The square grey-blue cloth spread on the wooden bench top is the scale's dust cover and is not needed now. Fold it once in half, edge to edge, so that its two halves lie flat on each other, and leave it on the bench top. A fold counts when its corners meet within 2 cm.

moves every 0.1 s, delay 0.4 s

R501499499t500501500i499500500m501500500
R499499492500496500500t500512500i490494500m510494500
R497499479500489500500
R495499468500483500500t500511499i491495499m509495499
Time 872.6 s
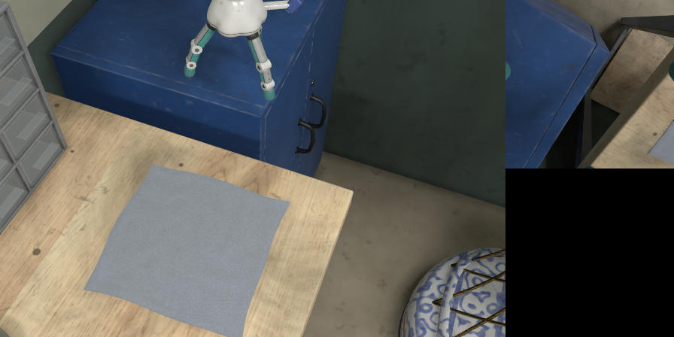C553 R496666428500600500462500408142t500418647i571541647m429541647e541547441

R494498461500480500500t500507499i491495499m509495499
R494499460500479501500t500506500i490495500m510495500
R495499461500479500500t500505500i490494500m510494500
R494497463500479501500t500506500i489494500m511494500
R495498464500478500500t500507500i490494500m510494500
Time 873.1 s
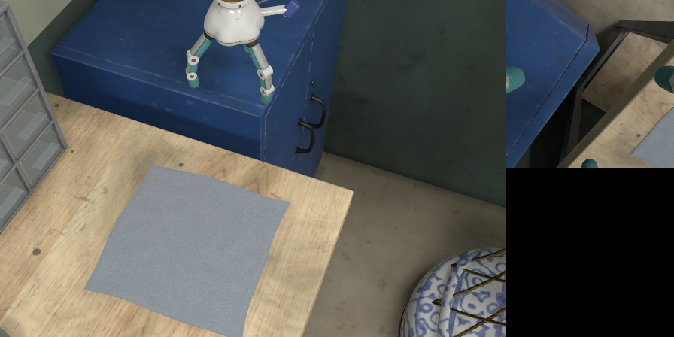C553 R495666421500600500474500403122t500431647i560534647m440534647e541549438

R495498465500478500500t500508500i490494500m510494500
R495497466500478501500t500508500i490494500m510494500
R495498468499479501500t500509500i490494500m510494500
R496498470499479501500t500509500i496497500m504497500
R497499473500479500500t500510500i496497500m504497500
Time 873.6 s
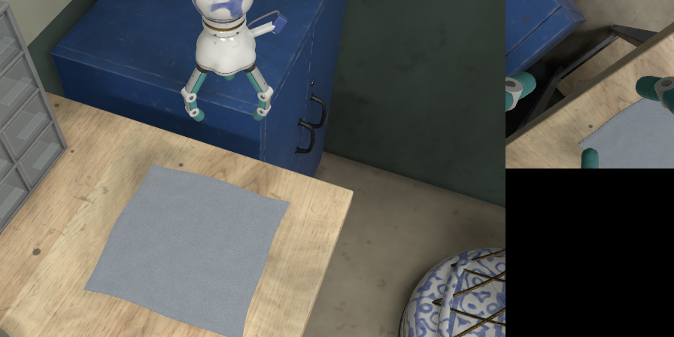C553 R492665406501600500504500400092t500441646i544526647m456526647e541555430

R496498474500479500500t500512500i497498500m503498500
R496497475500479501500t500502500i495498499m505498499
R498499478500479500500t500509498i485491496m515491496
R499499480500479500500t500504499i496498499m504498499
R498499482500479500500t500513498i489494497m511493497
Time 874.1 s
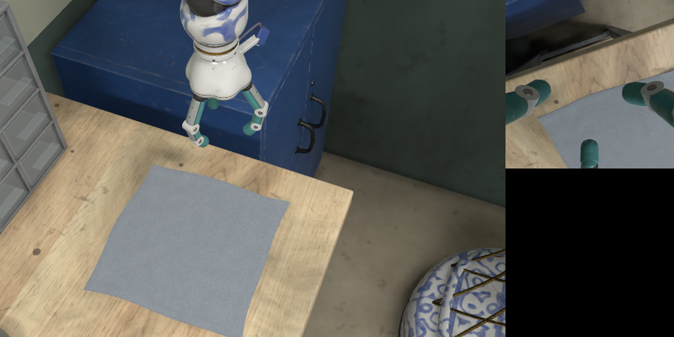C553 R490665393500600500535500406067t500455647i535520647m465520647e542561421

R497498487500483501500t500500501i507504502m493504502
hold
hold
hold
hold
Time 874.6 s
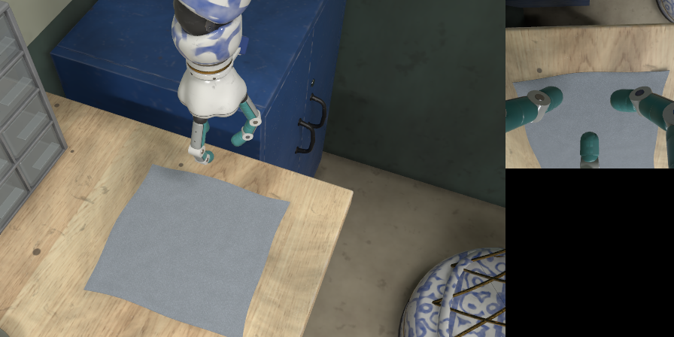C553 R489664385501600500561500421042t500467645i524514644m476513644e542565413

hold
hold
hold
R502499499
R502498499
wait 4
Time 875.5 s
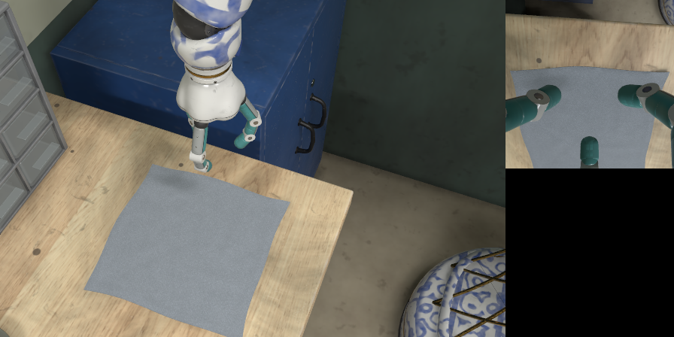C553 R488664383500600500566500425057t500463646i532518646m468518646e542565412

R501502499
R501509499e500511500
R501518499e500520500
R501526500e500528501
R501528500e500530501
R501526500e500528501
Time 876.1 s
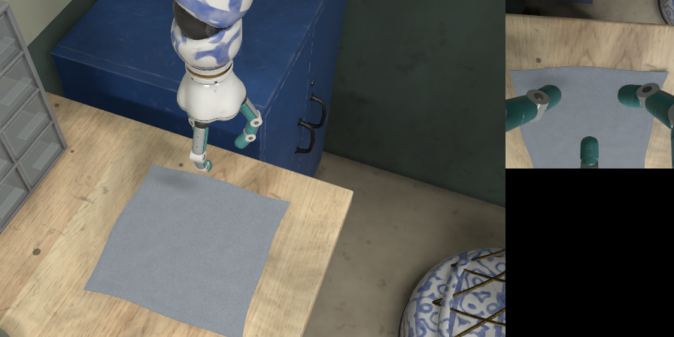C553 R488664383500600500566500425057t500463646i532518646m468518646e542565412

R501518500
hold
hold
hold
hold
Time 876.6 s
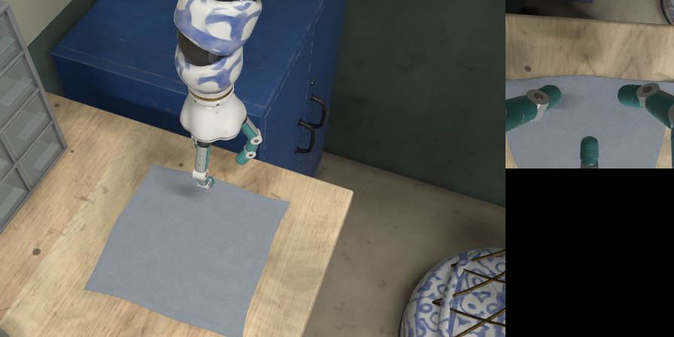C553 R489675383500600500566500425057t500463646i532518646m468518646e542575412

R503510505
R504519510
R504525510
R502523506
R501519503
R501515501
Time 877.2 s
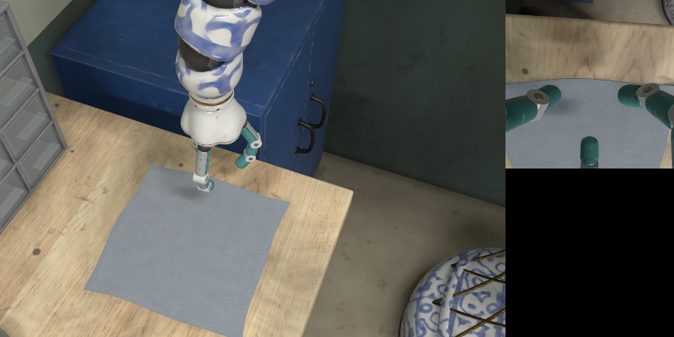C553 R489678384500600500566500425057t500463646i532518646m468518646e542578412

R502511500
R502508500
R502505500
hold
hold
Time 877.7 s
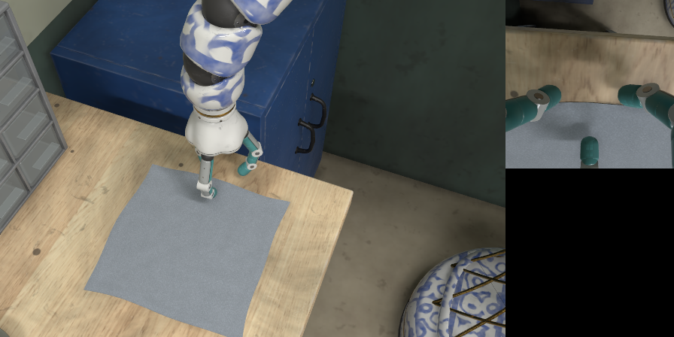C553 R489686386500600500566500425057t500463646i532518646m468518646e542584412

R504501506
R506502512
R508502519
R509502521
R508502522m502500501
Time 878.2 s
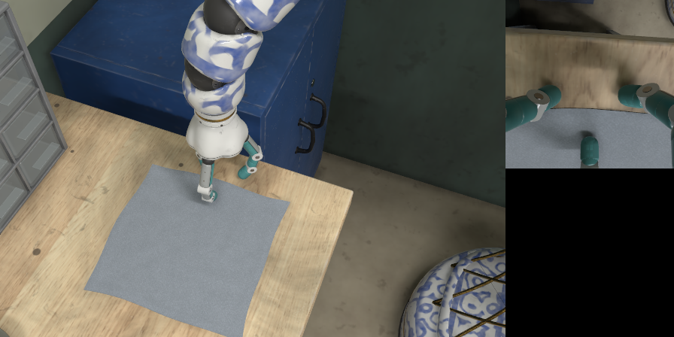C553 R489688386500600500566500425057t500463646i532518646m468518646e543586412

R509502522
R508501522i503500501m503499501
R509502521
R509502522m504498500
R508502521i502501501
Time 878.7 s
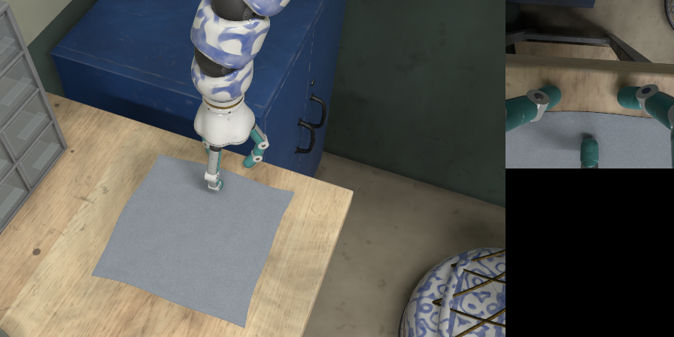C553 R492688394499600499566500425059t500463646i531518646m466520647e542580420

R508502522m504498500
R507502520500500500500i499500500m504497501
R507501514493499502500
R505501510486499504500
R504504507481500506500m503498500e507496542
